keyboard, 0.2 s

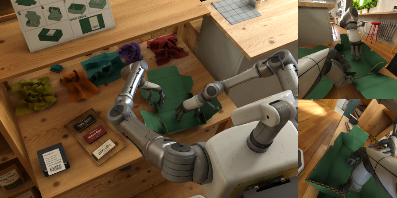R 276 1415 917, -1 100 1, -98 -1 -19, 75, tips 11 5 134, 25 96 135, 6 96 135, -11 96 131. L 109 1367 957, 19 84 -51, -94 0 -34, 23, tips 15 -31 134, 25 -70 136, 6 -71 135, -11 -71 131. Base. Camera 1433, 4 81 59, 100 -5 0

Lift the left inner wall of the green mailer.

R> x15 L> d2 f13 s7 x5 thumb 0 2 1 index 0 2 0 middle 0 1 0
